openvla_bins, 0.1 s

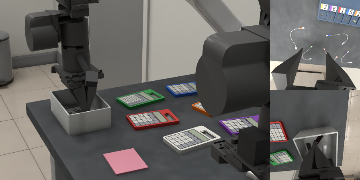R -101 52 937, 1 92 39, -89 19 -42, 0. L 195 134 514, 0 92 38, 39 35 -85, 75. Camera 434, 1 -92 -39

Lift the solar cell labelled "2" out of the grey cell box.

127 129 126 128 128 128 0 128 128 128 128 128 128 255
